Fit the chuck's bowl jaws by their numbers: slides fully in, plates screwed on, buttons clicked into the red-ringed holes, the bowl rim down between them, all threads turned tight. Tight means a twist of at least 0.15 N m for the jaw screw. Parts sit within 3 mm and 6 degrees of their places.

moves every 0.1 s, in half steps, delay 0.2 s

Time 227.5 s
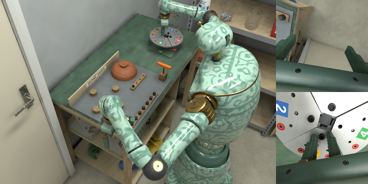C548 R550772632499600500519500402022e618727611 L479758414500600500460499408110e522732363

R502498499500388500500
R500500500502390499500
R500500500503390500500
R500500500500390500500
R502498499500390500500
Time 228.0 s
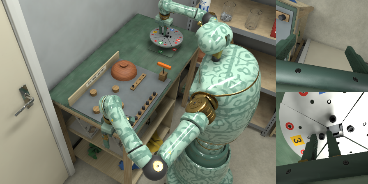C548 R549772632499600500593501463022e618730611 L479758414500600500460499408110e522732363

R500498500500390500500
R500500500500388500500
R502500499500388500500
R502498499500390500500
R502498499501390502500
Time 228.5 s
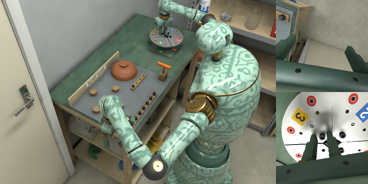C548 R550772632499600500582501557022e617733610 L479758414500600500460499408110e522732363

R500500500500390500500
R500500500500392500500
R500500500500410500500
R502498499500432500500
R502498499500462500500e500500500
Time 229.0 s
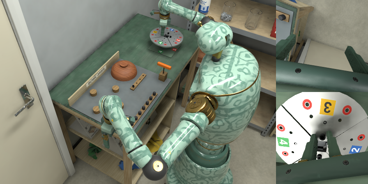C548 R550772632499600500502500600022e616737610 L479759414500600500460499408110e522732363

R500500500500486500500
hold
hold
R502498499500524500479
R502498499500552500500
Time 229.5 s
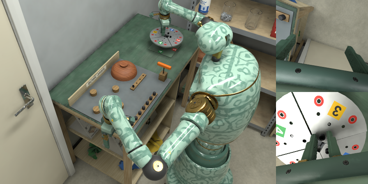C548 R550772632499600500485500599022e616737610 L479758414500600500460499408110e522732363

R502498499500580500500
R502498499500600500500
R502498499500608500500
R502498499500610500500
R502498499500610500500
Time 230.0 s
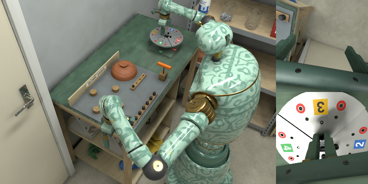C548 R550772632499600500545500589012e617735610 L479758414500600499460499408110e522732363

R502498499500610500500
R500498497500612500500
R500498497500612500500
R500498497498610501500
R500498497498610501500
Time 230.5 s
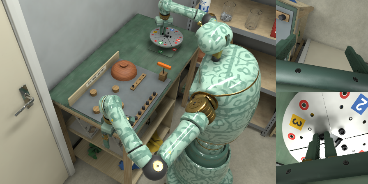C548 R550772632499600500599500511012e618731611 L479758414500600499460499408110e522732363

R500498497498610501500
R499498498498610501500
R499498498498610501500
R499498498500612500500
R499498498500612500500
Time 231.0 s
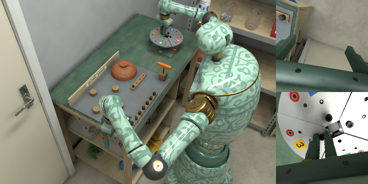C548 R550773632499600500564500423012e618729611 L479758414500600499460499408110e522732363

R499498498500610503500
R499498498500610503500
R499498498498610501500
R500498500498610501500
R500498500500612500500
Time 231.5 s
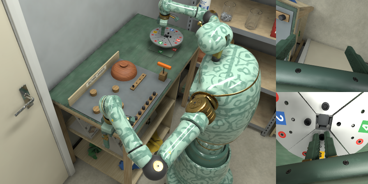C548 R550773632499600500470500405012e619727611 L479758414500600499460499408110e522732363

R500498500500612500500
R499498498500610503500
R500498500500610503500
R500498500498610501500
R500498500500612500500
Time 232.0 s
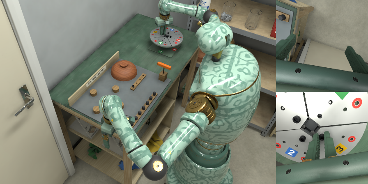C548 R550773632499600500402499482012e619724611 L479758414500600499460499408110e522732363

R500498500500608500500
R500498500501590502500
R500498500501564502510
R500498500501514502500
R502498499500466500500
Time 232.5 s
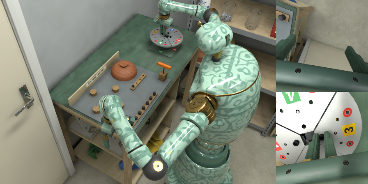C548 R550773632500600500421500562020e619723611 L479758414500600499460499408110e522732363

R502498499500424500500
R500498500500400500500e500500500
R500500500500390500500
R503500500500390500500
R503500500500390500500
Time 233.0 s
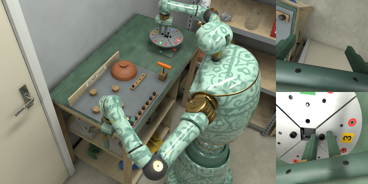C548 R549772632499600500401499512022e619723611 L479758414500600500460499408110e522732363

R502498499500390500500
R499498498500388500500
R500500500500388500500
R501500502502390499500
R502500499502390499500
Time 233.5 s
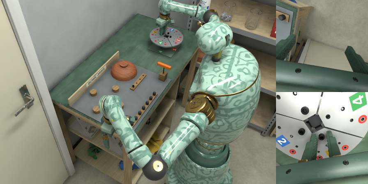C548 R550772632499600500436499423022e619725611 L479758414500600500460499408110e522732363

R500498497500390500500
R502500499500390500500
R500498500500390500500
R500500500500388500500
R500500500500388500500
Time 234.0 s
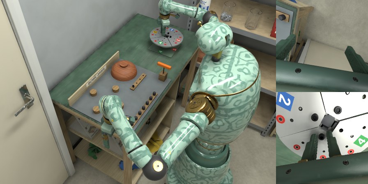C548 R550773632499600500529500404022e619728611 L479758414500600500460499408110e522732363

R502500499502390499500
R502498499502390499500e502504499
R500498500500390500500
R500498500500390500500
R502500499500388500500
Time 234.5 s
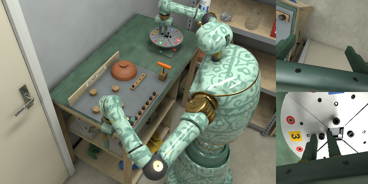C548 R550772632500600500596500472022e618730611 L479758414500600500460499408110e522732363

R502500499501388502500
R500500500500390500500
R500500500500390500500
R500498500500390500500
R502498499500390500500
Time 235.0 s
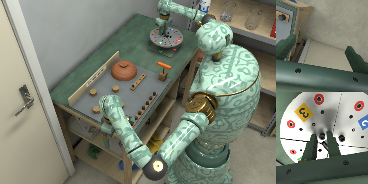C548 R550773632499600500576500565022e617733610 L479758414500600500460499408110e522732363

R502498499500392500500
R500500500500408500500
R500500500500432500500
R503500500500462500500
R502498499
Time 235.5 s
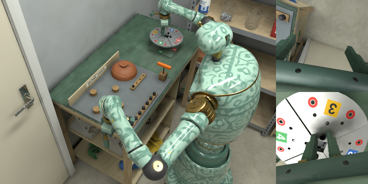C548 R549773632499600500496500600022e616736610 L479758414500600500460499408110e522732363

hold
hold
R500500500500524500479
R500500500500552500500
R501498502500580500500
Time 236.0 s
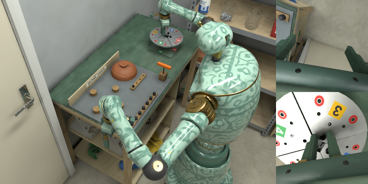C548 R550773632499600500486500599022e616737610 L479758414500600500460499408110e522732363

R502498499500600500500
R502498499500608500500
R502498499500610500500
R502498499500610500500
R502498499500610500500
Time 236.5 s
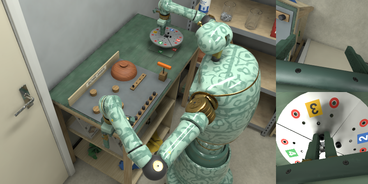C548 R550773632499600500562500579012e617734610 L479758414500600499460499408110e522732363

R500498497500610500500
R500498497500612500500
R500498497498612501500
R500498497498610501500
R500498497498610501500
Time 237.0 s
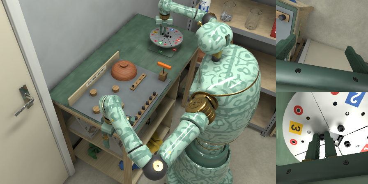C548 R550773632499600500598501481012e618730611 L479758414500600499460499408110e522732363

R499498498500610500500
R499496498500610500500
R499496498498612501500
R499496498500612503500
R499496498501610502500
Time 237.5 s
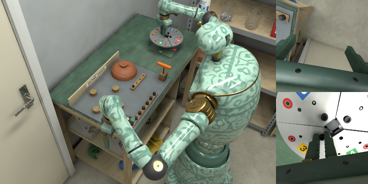C548 R550773632500600500547500412012e618728611 L479758414500600499460499408110e522732363

R499496498500610500500
R499496498498610501500
R499496498500610503500
R500496500501610502500
R500496500500612500500
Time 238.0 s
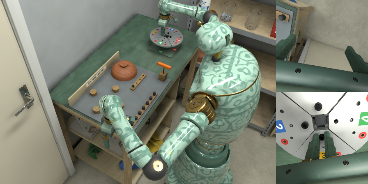C548 R550773632500600500452500412012e619726611 L479758414500600499460499408110e522732363

R500496500498612501500
R500496500500610503500
R500496500501610502500
R500496500500612500500
R500496500500608500500
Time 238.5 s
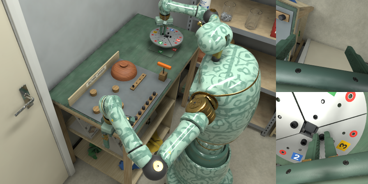C548 R550773632499600500400499502012e619724611 L479758414500600499460499408110e522732363

R500496500501590502500
R500496500501568502500
R500496500501540502500
hold
hold
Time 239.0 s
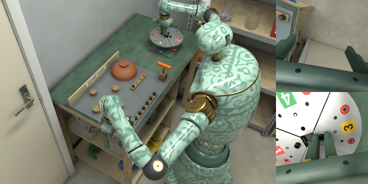C548 R550773632500600500424500565012e619723611 L479758414500600499460499408110e522732363

hold
hold
hold
R502494499
hold
hold
R500494500498500501510
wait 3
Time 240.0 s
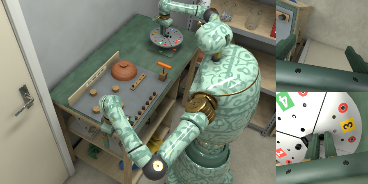C548 R550773632499600500426500567014e619723611 L479758414500600499460499408110e522732363

R502494499
R502482499502498499500
R493472482502480499500
R480470457500452500500e492486499
R469472434500426500500
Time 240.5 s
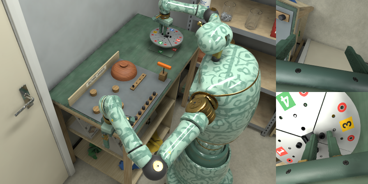C548 R550771632499600500426499567022e619722611 L479759414500600499460499408110e522732363

R462472420500410500500
R460474414500402500500
R460480411499398498500
R460486411499398498503
R459490409500400500500
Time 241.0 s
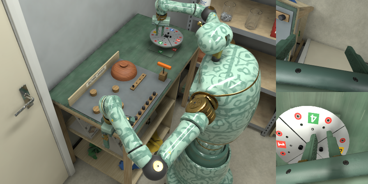C548 R542764615499600500400499508022e614720611 L479759414500600499460499408110e522732363

R458492408500400500500
R458496408500400500500
R459498409499400498500
R459500409499398498500
R459502409500398500500e429524473
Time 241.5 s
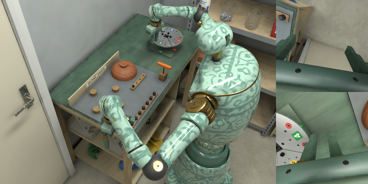C548 R531761592499600500433500426025e600721608 L479758414500600499460499408110e522732363

R458504411500400500500e426530467
R459510412500400500500
R459516412500400500500
R462524412500398500500
R461530415500398500500
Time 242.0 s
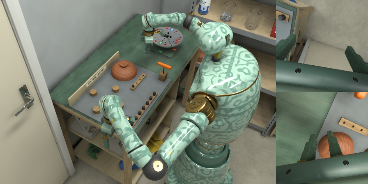C548 R519763566500600500527500404025e578728599 L479758414500600499460499408110e522732363

R463536417500400500500
R463540417500400500500e446540441
R464542418500400500500e449540438
R462542420500398500500e455538436
R465542423500402500500e460542432
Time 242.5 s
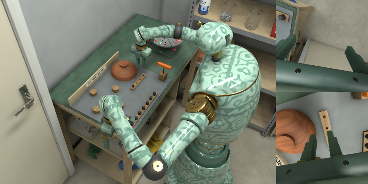C548 R510771546500600500589500454025e566737587 L479759414500600499460499408110e522732363

R467538429498412501500e466534437
R474530443498430501500e475528448
R482520463501452502500
R492510481501474502500
R498504491498490501500
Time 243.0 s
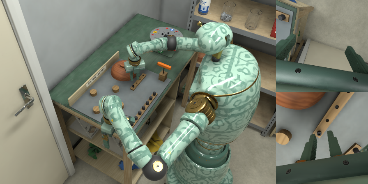C548 R502781527501600500595499532025e556746570 L479759414500600499460499408110e522732363

R500500497498498501500
hold
hold
hold
hold
R501500502
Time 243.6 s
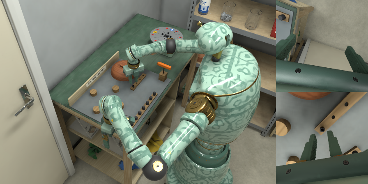C548 R500783524500600500590500544025e555748567 L479759414500600500460499408110e522732363

hold
hold
R500500500
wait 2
Re497474513
Re496448524
R501498502e496432527
Re496430524
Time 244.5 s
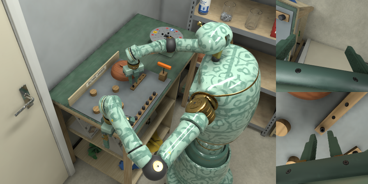C548 R500783524500600500590500544025e555747568 L479759414500600500460499408110e522732363

R501498502e497426518
Re496424511
R501498502e497422505
Re496424498
R501498502e499426493
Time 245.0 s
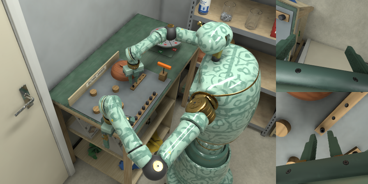C548 R500783524500600500590500544025e554728573 L479759414500600500460499408110e522732363

Re498452491
hold
hold
hold
hold
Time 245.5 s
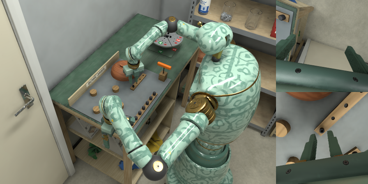C548 R500783525500600500590500544025e553714572 L479759414500600500460499408110e522732363

hold
R502498499
hold
hold
hold
R500498500
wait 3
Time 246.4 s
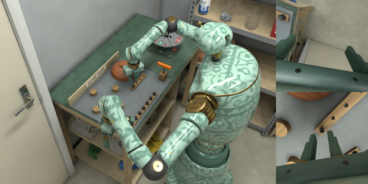C548 R500783524500600500590500544025e553714572 L479759414500600500460499408110e522732363

R503508500
R503518500
R502530499502500499500
R500536500
R502534499
R503526500
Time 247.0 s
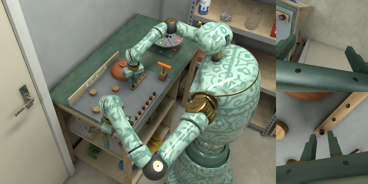C548 R500788524501600500590499544025e552718572 L479759414500600500460499408110e522732363

hold
R500504500
hold
R500498500500500500475
hold
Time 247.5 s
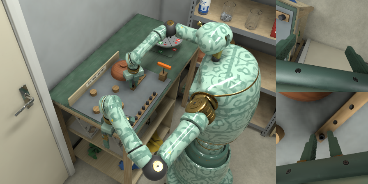C548 R501792524500600500590499544025e552720571 L479758414500600500460499408110e522732363

hold
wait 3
R503486500
R504472505500498500500
R513452523500490500500
R526440544500482500500
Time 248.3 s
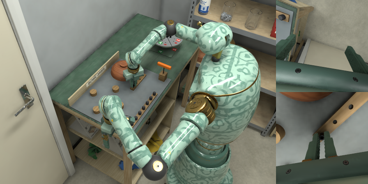C548 R501790525500600501590499544012e552719572 L479759414500600500460499408110e522732363

R538436565500474500500
R546438578499468498500
R550440586499466498500
R551440587500464497500
R554446591500464497500
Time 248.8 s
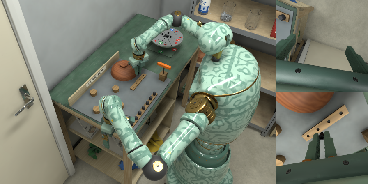C548 R510774541499600500577501564012e565711587 L479759414500600500460500408110e522732363

R553452593502464499500
R556462596500464500500e584492552
R557470598499462498500
R558480600500462497500
R557490601502464499500
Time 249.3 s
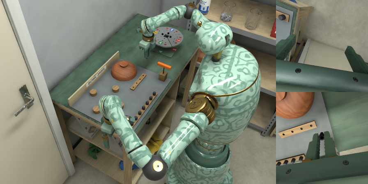C548 R523762566499600500553501585012e586709602 L479758414500600500460500408110e522732363

R558496602502464499500
R558500602502464499500
R560500601502466499500
R557500601500466500500
R557500601500464500500
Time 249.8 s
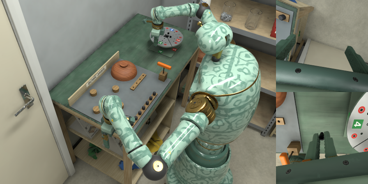C548 R538761592499600500523500597012e608715610 L479758414500600500460500408110e522732363

R558504600502464499500
R553506593502468499500
R547506583502472499500
R535506562500478500500
R523504538500486500500
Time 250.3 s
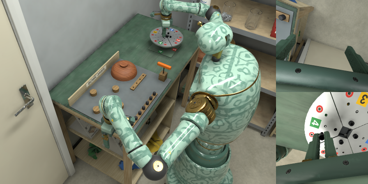C548 R550762615499600500496500600012e621719611 L479758414500600500460500408110e522732363

R511502517
hold
hold
hold
hold
hold
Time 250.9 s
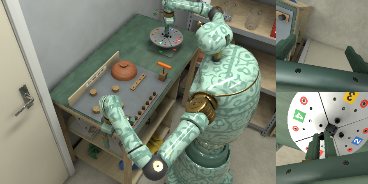C548 R554763622499600500488500599012e625720611 L479758414500600500460499408110e522732363

R500500497
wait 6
R494510499501498502500
R489522499503498503500
R489530499503500503500
R493526498501500504500
